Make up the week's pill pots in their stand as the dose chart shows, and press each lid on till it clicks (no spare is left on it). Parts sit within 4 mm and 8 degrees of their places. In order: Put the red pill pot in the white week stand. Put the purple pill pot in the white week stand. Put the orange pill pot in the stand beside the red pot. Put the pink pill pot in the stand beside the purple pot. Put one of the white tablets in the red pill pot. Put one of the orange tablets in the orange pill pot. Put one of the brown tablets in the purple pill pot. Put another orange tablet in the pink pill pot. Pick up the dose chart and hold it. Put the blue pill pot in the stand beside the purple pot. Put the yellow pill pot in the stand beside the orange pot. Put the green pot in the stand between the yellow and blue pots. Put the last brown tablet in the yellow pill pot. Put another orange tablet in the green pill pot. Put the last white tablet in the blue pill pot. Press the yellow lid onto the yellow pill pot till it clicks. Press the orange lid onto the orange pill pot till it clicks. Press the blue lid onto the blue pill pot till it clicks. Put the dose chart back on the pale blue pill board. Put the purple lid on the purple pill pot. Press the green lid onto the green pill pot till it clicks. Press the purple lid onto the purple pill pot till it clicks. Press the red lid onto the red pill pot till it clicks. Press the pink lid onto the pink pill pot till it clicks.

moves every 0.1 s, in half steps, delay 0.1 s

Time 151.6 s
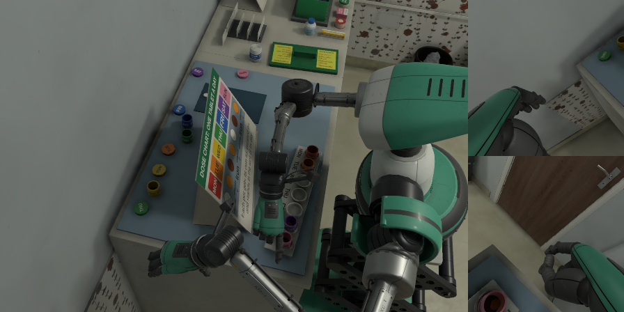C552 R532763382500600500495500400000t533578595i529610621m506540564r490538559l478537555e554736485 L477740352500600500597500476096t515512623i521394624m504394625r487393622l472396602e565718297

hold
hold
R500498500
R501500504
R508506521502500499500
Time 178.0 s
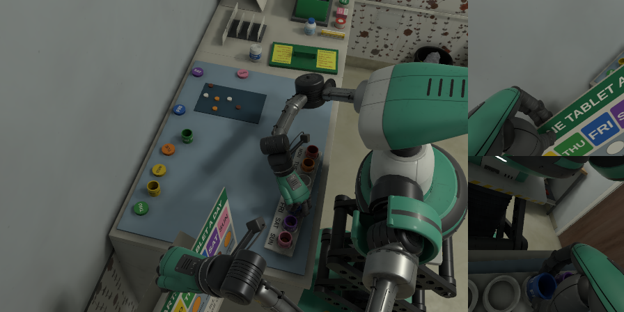C552 R552781418500600500560500420031t515524624i524569625m507570625r490543556l478542551e569751509 L481702330487599506589514457000t515461624i524447625m507448624r490457556l478458551e567714297

Rt500499500i500501500m500501500
Rt500499500
Rt500499500i500502500m500502500
Rt500498500i500503500m500503500
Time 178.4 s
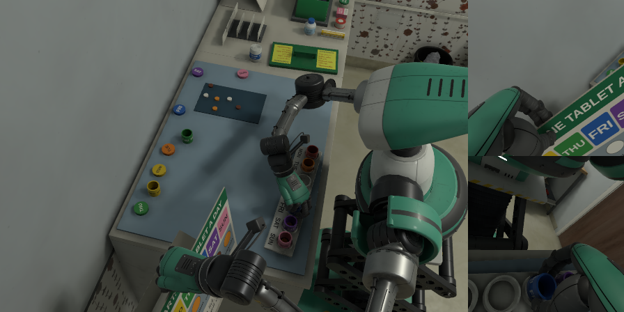C552 R552781418500600500560500420035t515522624i524570625m506571626r490543556l478542551e569752509 L481702330487599506589514457000t515461624i524447625m507448624r490457556l478458551e567714297

Rt500495500i500506500m500505500r500499501l500499501
Rr500499502
Rm500503500r500498506l500499504
Rr500499504l500499503
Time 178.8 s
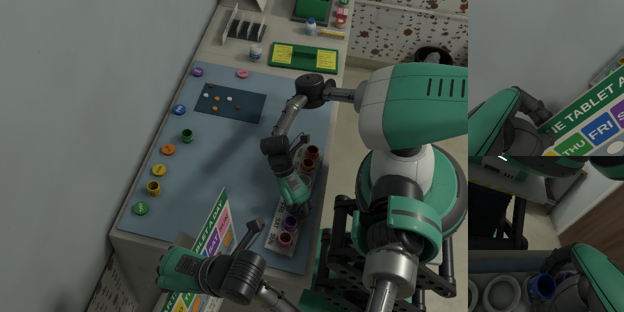C552 R552781418500600500560500420042t515519624i524575625m507576626r490542556l478541551e569752509 L481702330487599506589514457000t515461624i524447625m507448624r490457556l478458551e567714297

Rt500499500l501499506
Rr500498503
Rr500498504l501499504
Rl500500502
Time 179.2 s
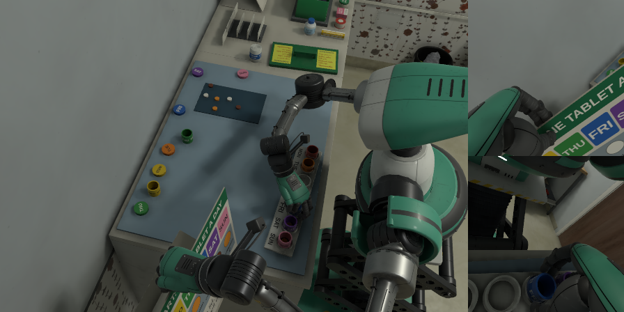C552 R552781418500600500560500420046t515517624i524577625m507577626r490540562l479540557e569752509 L481702330487599506589514457000t515461624i524447625m507448624r490457556l478458551e567714297

Rr500500502l500500501
R500496500t500498500i500502500m500502500r500501501
R500476500r500501501
R494456502500504500500i500502500
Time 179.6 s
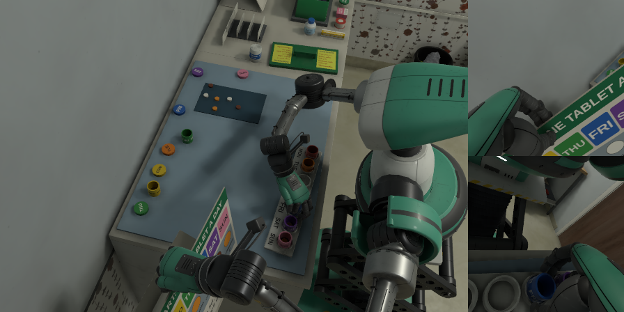C552 R552780418500600500560500420048t515516624i524578625m507579626r490540565l479539559e569751509 L481702330487599506589514457000t515461624i524447625m507448624r490457556l478458551e567714297

R468454505501516497500
R443464508503528497500
R429478511503536497500e492478503
R429492511502538495500e495482504
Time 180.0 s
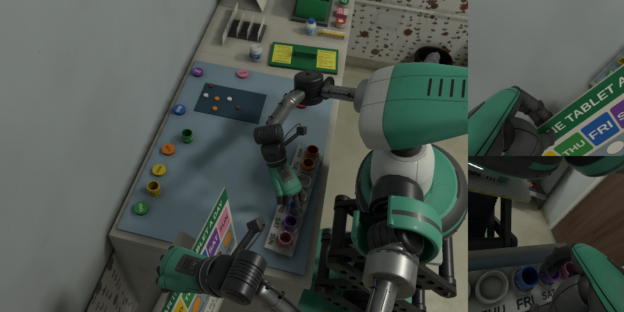C552 R546772419502600500551500414050t515515624i524579625m507579626r490540566l479539559e567748509 L481702330487599506589515457000t515461624i524447625m507448624r490457556l478458551e567714297

R432498512502538495500
R438500510503538497500
R441498509501538497500
R444498510501538497500
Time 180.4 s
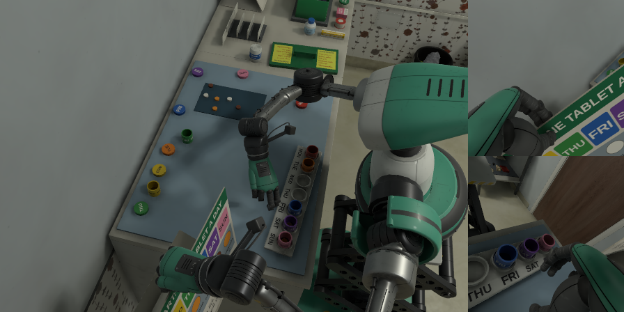C552 R530771422506600501522500402050t515515624i524579625m507579626r490540566l479539559e566745509 L481702330487599506589515457000t515461624i524447625m507448624r490457556l478458551e567714297

R446498509501538496500
R448498508501538496500
R450498508501538496500
R452498509499538498500
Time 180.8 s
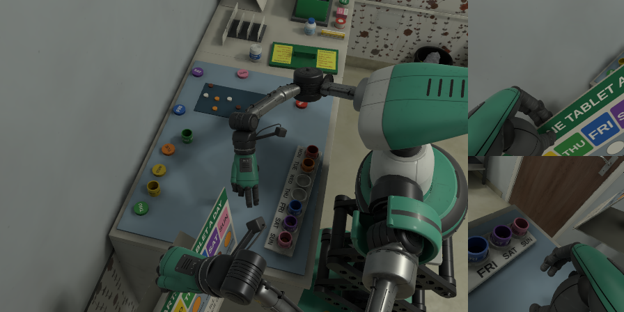C552 R519771423510599500494500400050t515515624i524579625m507579626r490540566l479539559e566744509 L481702330487599506589515457000t515461624i524447625m507448624r490457556l478458551e567714297

R452498509499536498500
R452498509499538496500e498488501
R451500507499538496500
R454498508499538496500
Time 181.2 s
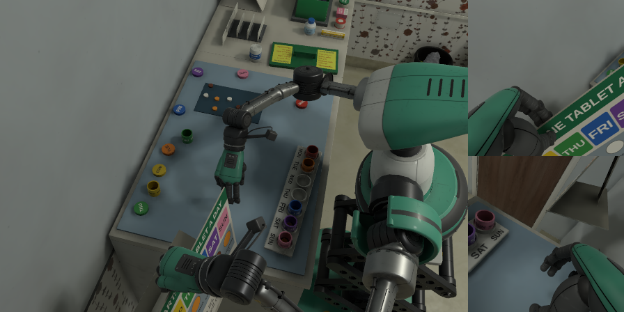C552 R508771425513599496467500406050t515515624i524579625m507579626r490540566l479539559e565742509 L481702330487599506589515457000t515461624i524447625m507448624r490457556l478458551e567714297

R456500508499538496500
R454498508499538496500
R454498508497536497500
R454498508497536497500 Lt501487496i499504499
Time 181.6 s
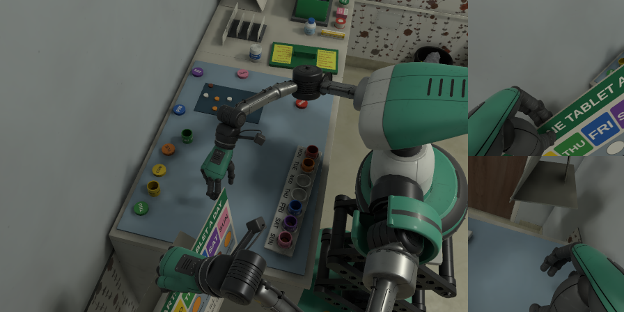C552 R498771427514599491442501418050t515515624i524579625m507579626r490540566l479539559e564741508 L481702330487599506589514457000t515461624i524447625m507448624r490457556l478458551e567714297

R455498510497538499500
R454498508497538499500
R454498508497538497500e491488493
R454498508497538497500e490486491
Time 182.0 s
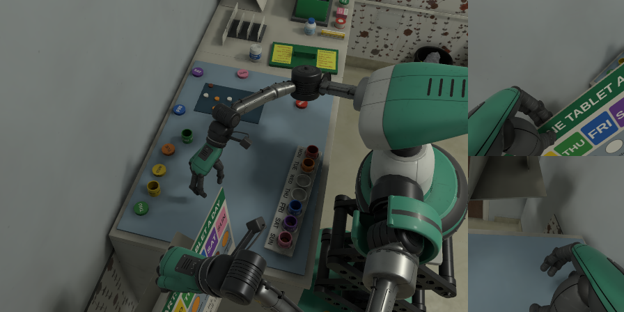C552 R488771428513598484423500437050t515515624i524579625m507579626r490540566l479539559e563740506 L481702330487599506589515457000t516461624i524446625m507448624r490457556l478458551e567714297

R453500511497538499500
R450498510496538499500
R451500507496538499500
R450498510497538499500
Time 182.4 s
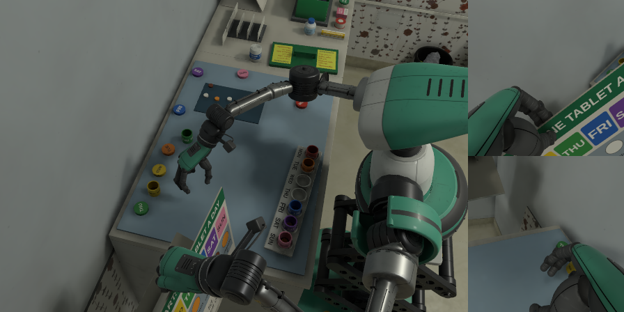C552 R478770430510597478408500461050t515515624i524579625m507579626r490540566l479539559e561738504 L481702330487599506589515457000t516461624i524446625m507448624r490457556l478458551e567714297

R448498510497538499500
R444498510496538499500
R441500509496538501500
R438502510496538501500
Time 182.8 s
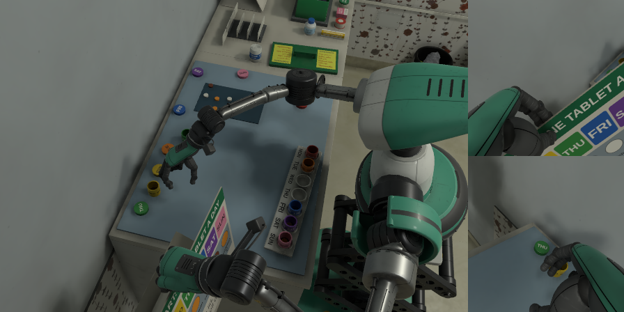C552 R466770432505596473401501487050t515515624i524579625m507579626r490540566l479539559e558736498 L481702330487599506589514457000t516461624i524446625m507448624r490457556l478458551e567714297

R434504511496538501500
R431506510496536501500
R435508509497530503500e482480434
R446512509497524503500e486478437
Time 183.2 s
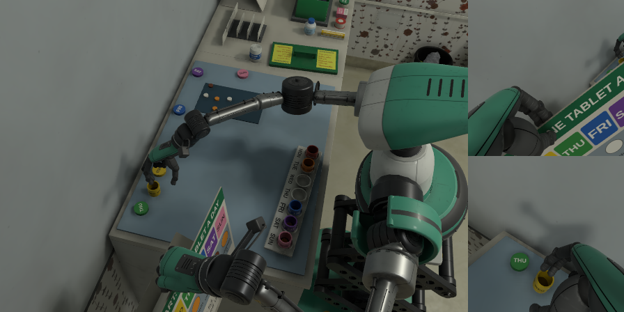C552 R452772434497595470401501514050t515515624i524579625m507579626r490540566l479539559e554734486 L481702330487599506589514457000t516461624i524446625m507448624r490457556l478458551e567714297

R469508507499514503500
hold
R500498500
hold
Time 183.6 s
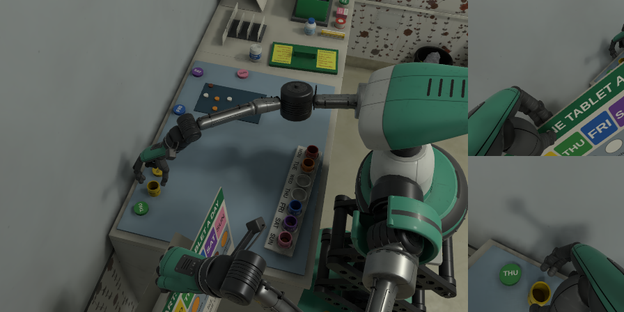C552 R446773435494595469402500522050t515515624i524579625m507579626r490540566l479539559e552731477 L481702330487599506589514457000t516461624i524446625m507448624r490457556l478458551e567714297

R501502502
R498522505
R495542510e501508497
R496546508
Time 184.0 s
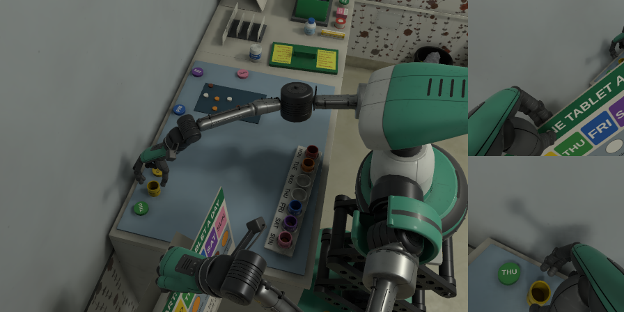C552 R445776436493595469402500522050t515515624i524579625m507579626r490540566l479539559e552732477 L481702330487599506589515457000t516461624i524446625m507448624r490457556l478458551e567714297

R499536504t500503500i500497500m500497500
R502522499t500509500i500492500m500491500
R502510499t500502500i500499500m500499500
Rt500509499i499497500m500496499r500500499l500500499
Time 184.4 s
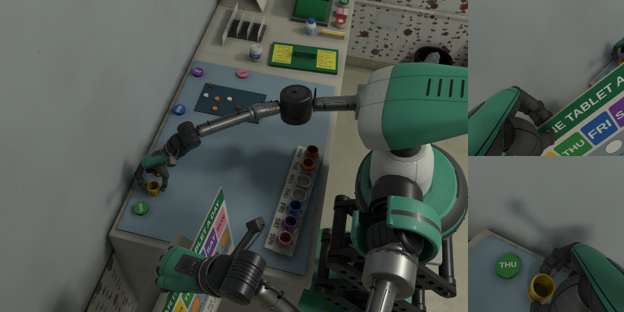C552 R445783436493595469402500522040t515520625i524574625m507574626r490540566l479539559e552734476 L481702330487599506589514457000t516461624i524446625m507448624r490457556l478458551e567714297

Rt500503500i500496500m500495500r500500501l501500500
Rt500504500m500495500r500500501
Rt500498500i500495500m499500500l500500501
Rt501507499i500498500m500498499r500500499l499500500
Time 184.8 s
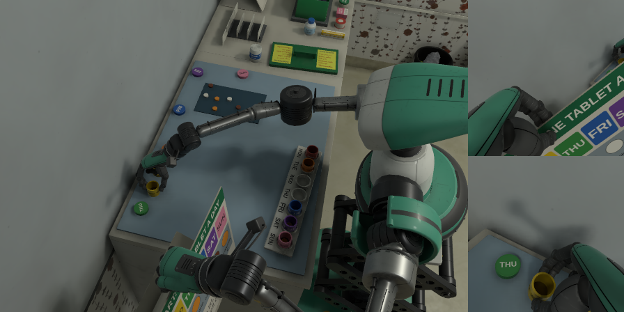C552 R445783436493595469402500522034t515522625i524571625m507571626r490540566l479539559e552735476 L481702330487599506589514457000t516461624i524446625m507448624r490457556l478458551e567714297

Rt501515497i499496499m500494498r500500497l500500498
Ri499496499
Rt501512497i499494498r500500497l501501497
Rt501513497i499492498m500492498r500500497
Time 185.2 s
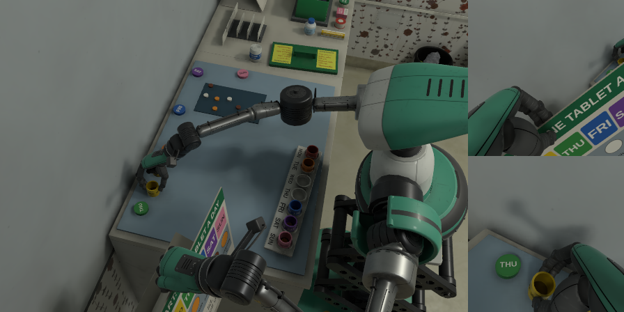C552 R445783436493595469402500522032t515525624i524572625m506571625r490540564l479539558e552735476 L481702330487599506589514457000t516461624i524446625m507448624r490457556l478458551e567714297

Rr500500497l501500498 Li498506498m498506497
R501494502r500500497l500500498
R503474501500496500500
R506450500500490500500r500500497l500500498 Lm500505498
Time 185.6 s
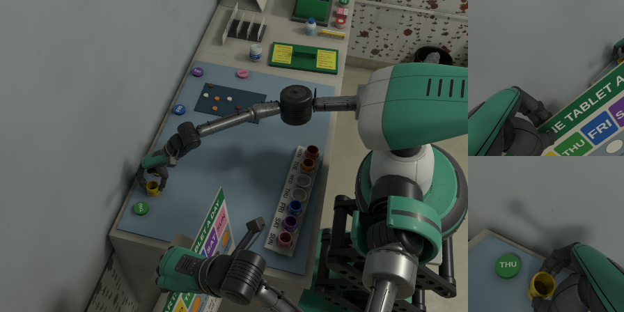C552 R445783436493595469402500522031t515525624i524571625m507570625r491540560l479540555e552734476 L481702330487599506589514457000t515461624i524446625m505448624r490457556l478458551e567714297

R522430503501480502500e504470547
R543426506500468500500r499501498l500501498 L503496501
R562446507500462500500
R575472507497460499500t501515497l500501498
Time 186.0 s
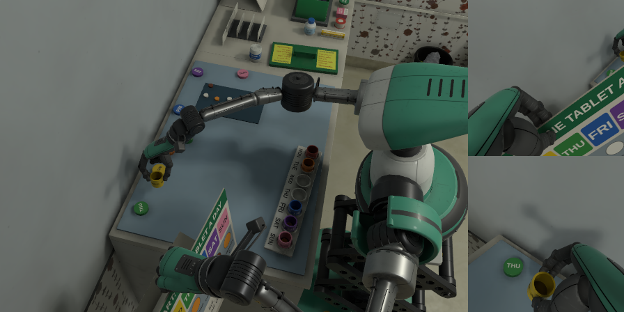C552 R451769437498595469400499505031t515525624i524571625m507570625r490540557l479541552e553729485 L481702330487599506589515457000t515461624i523446625m506447625r490457556l478458551e567714297

R577490508497458499500r500501499
R573496507499458498500
R570498504499458498500t501514497r500502499e524512549
R567500503499458498500t500513497i500494499m499493498e523510540
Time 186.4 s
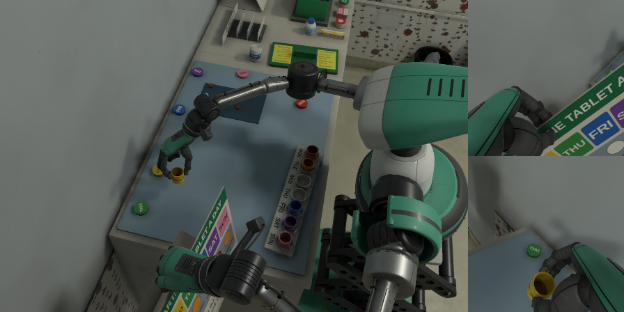C552 R467767438507595470403499476031t515525625i524571625m507570625r490541556l478541551e559732501 L481702330487599506589514457000t515461624i523446625m506447625r490457556l478458551e567714297

R565500504499458498500t500512497m499494498
R563500505499460498500t500511497
R562502505499460498500
R559500504499458498500i499495499
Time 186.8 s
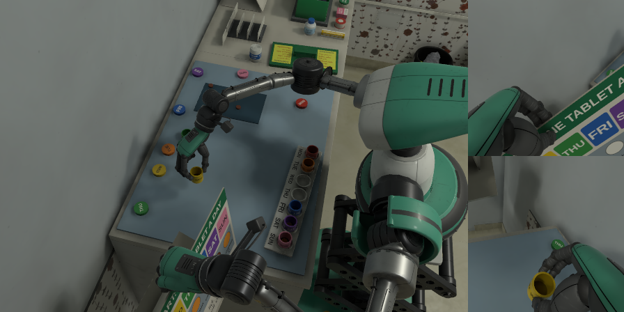C552 R480767439515595474414500449031t515524624i524571625m506570625r490543556l478541551e563735508 L481702330487599506589515457000t515461624i523446626m506447625r490457556l478458551e567714297

R559500504499458498500t501512497i499494499 Lt500488496m500506497
R558498502499458498500t501514497m500493498
R559500504499460498500t501515497i499493499
R558500502497460499500e509506512
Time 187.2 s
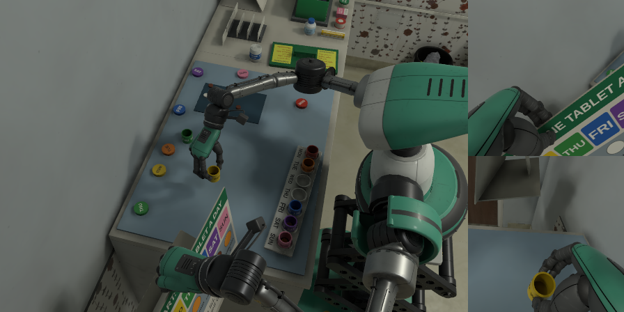C552 R493767440523595480433500426031t515525624i524571625m506570625r490543556l478541551e566737512 L481702330487599506589514457000t515461624i523446625m506447625r490457556l478458551e567714297

R558500502500458500500
R559500504500458500500t501513497
R559500504499460498500t501512497i499494499m500494498
R558500502499460498500t501511498
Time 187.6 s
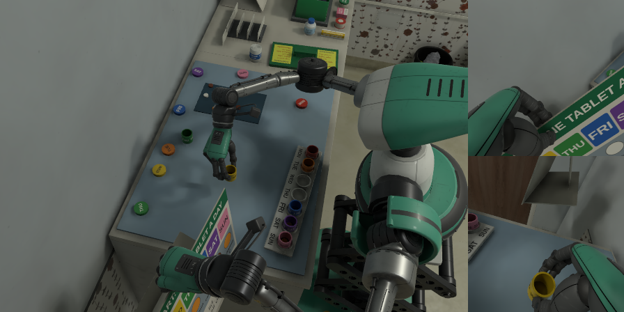C552 R503767440527595486454500411031t515525624i524571625m506570625r490543556l478541551e568739514 L481702330487599506589514457000t515461624i523446625m506447625r490457556l478458551e567714297

R558500502499458498500t501510498i500495499m500495499
R559500504499458498500
R561500503499460498500t500510498
R563500503502460499500t500509498e504498505
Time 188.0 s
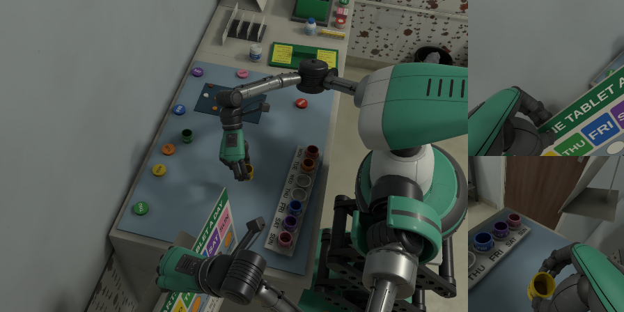C552 R517767441530595495486500401032t515524625i524571626m506570625r490543556l478541551e569741515 L481702330487599506589514457000t515461624i523446625m506447625r490457556l478458551e567714297

R565500502502460499500i499496499m500496499e504498505
R565498504500460500500t500508498e505494507
R569500502499460498500e505496509
R572500504499460498500t501510498m500495498e505498507
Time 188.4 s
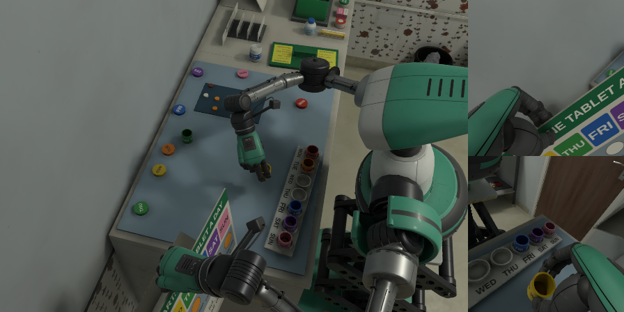C552 R529767442530595504511500401032t515524624i524571625m506570626r490543556l478541551e570740517 L481702330487599506589514457000t515461624i523446625m506447625r490457556l478458551e567714297

R576500504499460498500t501512497i499495499m500494498e506504506
R579500505499460498500t501513497i499494499e509506507
R585502505501460497500m500494498e512508509
R587506505502464499500t501514497i500493499e512510510
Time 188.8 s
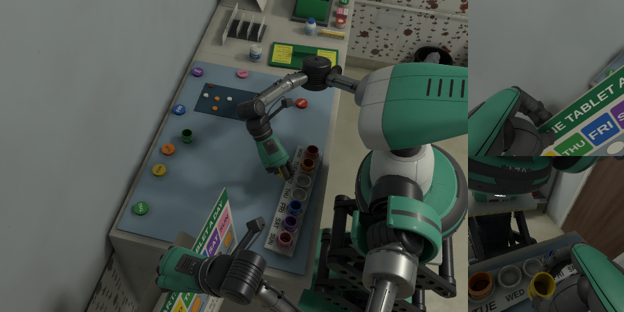C552 R547768443528595513542500409031t515525624i523571625m506570625r490543556l478541551e572741519 L481702330487599506589515457000t515461624i523446625m506447625r490457556l478458551e567714297

R578512504500470500500e514510510
R561518503499478498500
R535512502499488498500t501512497
hold
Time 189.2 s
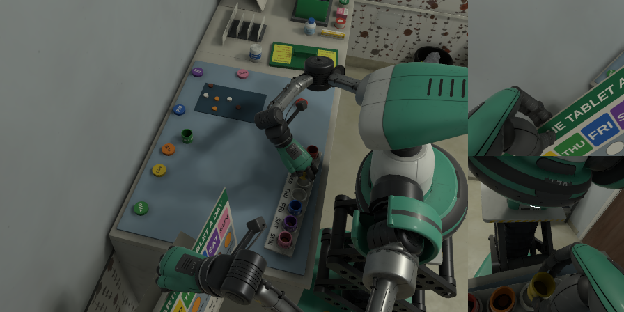C552 R561770444524595519560500420031t515525624i524571626m506570625r490543556l478541551e575743521 L481702330487599506589515457000t515461624i523446625m506447625r490457556l478458551e567714297

Rt501511498i499494499
Ri499495499m500495499
R500502500
R500516500t501511498
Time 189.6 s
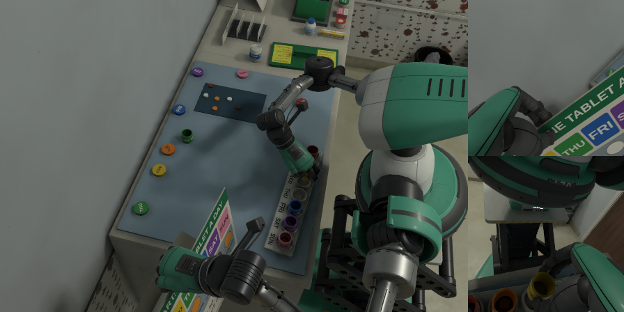C552 R561771444525595519560500420031t515524624i524571626m506570625r490543556l478541551e576743521 L481702330487599506589514457000t515461624i523446625m506447625r490457556l478458551e567714297

R497532499501500497500t501510498
R497536499i499495499
R498530501t500509498i499496499m500496499
R500524500
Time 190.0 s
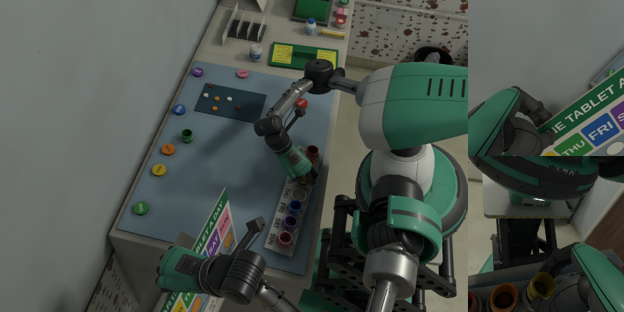C552 R561777444526595519560500420032t515524624i524571626m506570626r490543556l478541551e576746520 L481702330487599506589514457000t515461624i523446625m506447625r490457556l478458551e567714297

R500518500t500508498
R500514500499500503500t500509498
R502510499t501510498i500495499m500495498
R503506501t501512497i500494499m500494498
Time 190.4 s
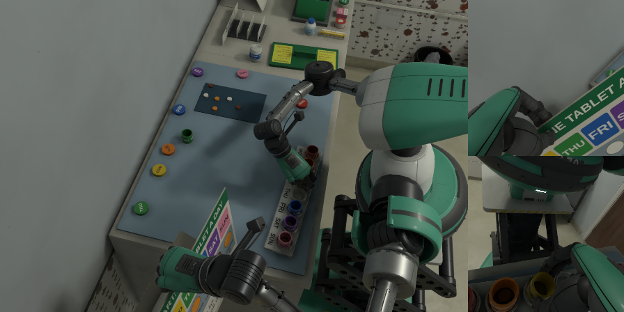C552 R561780444525595519560500420032t515524624i523571625m506570626r490543556l478541551e577748520 L481702330487599506589515457000t515461624i523446625m506447625r490457556l478458551e567714297

R503504501t500509498i500496499m500496499
R500504500t500503500i499499500m500499500
Rt499499500i499501500m500501500
Rt499499500i500502500m500502500
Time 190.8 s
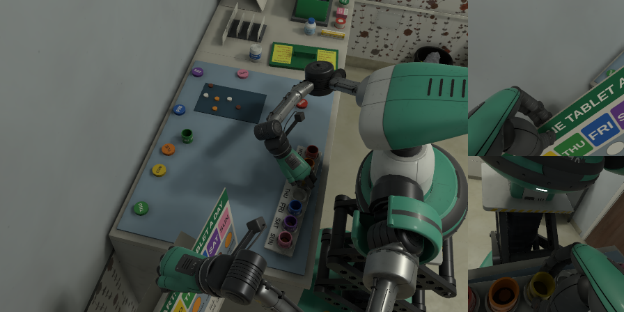C552 R561781444525595519560500420033t516523624i524571625m506570625r490543556l478541551e577748520 L481702330487599506589515457000t515461624i523446625m506447625r490457556l478458551e567714297

Rt500498500i500502500m500503501
Rt500498500i500503500m500504501
Rt500494500i500505500m500508501r500499501l500499501
Ri500504500m500509501r500497503l501498503
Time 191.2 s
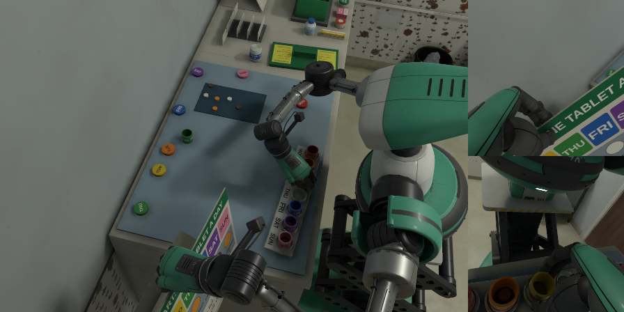C552 R561781444525595519560500420036t515521624i523574625m506570625r490543556l478541551e577748520 L481702330487599506589514457000t515461624i523446625m506447625r490457556l478458551e567714297

Ri500502500r500498506l500498505
Rt500499500m500501500
Rm500499500r500500503l500500502
Rr500500502l501500502
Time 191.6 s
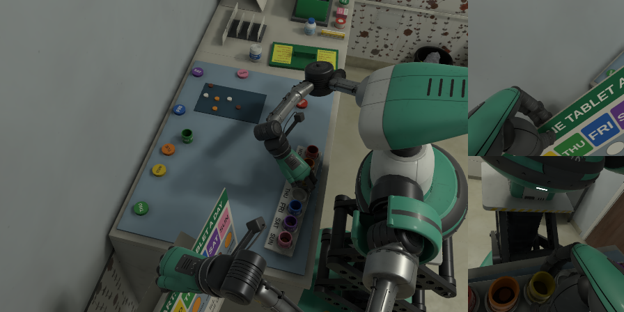C552 R561782444525595519560500420047t515516624i523577625m506579625r490540562l478539556e577748520 L481702330487599506589514457000t515461624i523446625m506447625r490457556l478458551e567714297

Rr500500502
Rr500500502
Rr500500502l500500502 Lt499489495m499507496
R503494501t500498500i500502500m500502500r500500502
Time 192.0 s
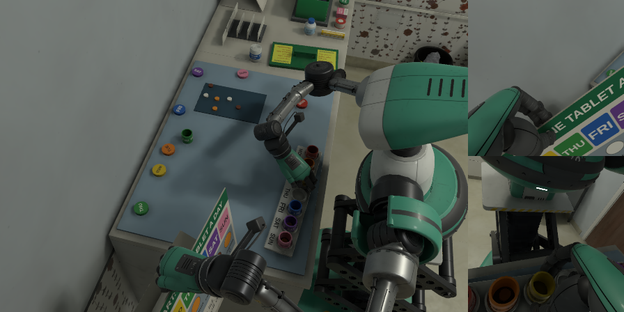C552 R561782444525595519560500420047t515516624i523577625m506578625r490540564l479539557e577748520 L481702330487599506589515457000t515461624i523446625m506447625r490457556l478458551e567714297

R501474502l500500502
R493454505500504500500m500501500
R466452517499516503500e498472511
R435464532497528503500e506472517
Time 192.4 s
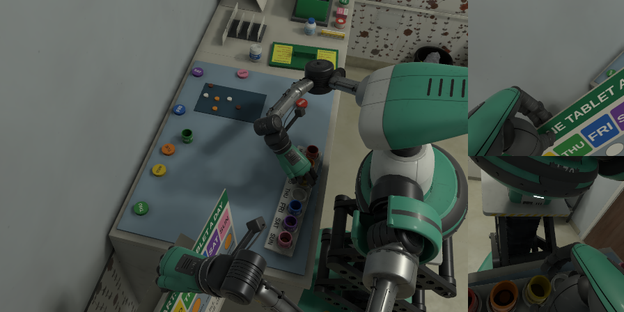C552 R560777444525595519559500419050t515515624i523579625m506579625r490540566l479539559e576746521 L481702330487599506589515457000t514461624i523447625m506448625r490457556l478458551e567714297

R421480540498534505500
R421492540498538505500
R425498538498538507500
R428498537499538509500
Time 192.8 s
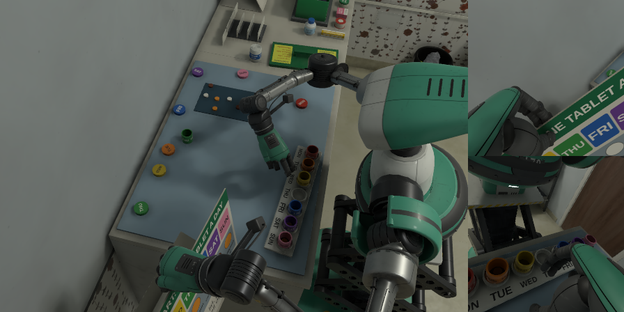C552 R543772452526596510535500407050t515515624i523579625m506579625r490540566l479539560e578742524 L481702330487599506589515457000t514461624i523447625m506448625r490457556l478458551e567714297

R434498535499538509500
R438500533499540509500
R441500530501538508500e511490513
R443498529501538508500e510488511 Lt500488496m500505497
